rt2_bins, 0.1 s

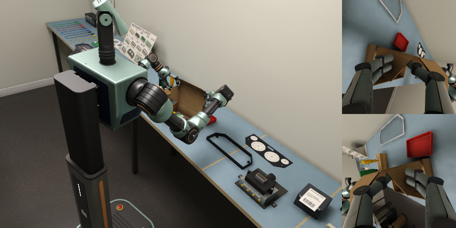R 652 -135 1027, 34 65 -68, -19 -66 -72, 30, tips 0 -24 146, 12 21 146, -12 24 146. L 653 113 1027, 33 -65 -68, 18 -67 72, 29, tips 0 25 146, 12 -20 146, -12 -23 146. Base. Camera -577 -867 1924, 63 51 -58, 66 -75 6

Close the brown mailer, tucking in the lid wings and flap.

0 128 127 130 138 123 124 198 128 127 127 128 128 128 128 128 128 128 129 130 118 122 132 200 128 128 129 128 129 128 128 128 128 128 128 128
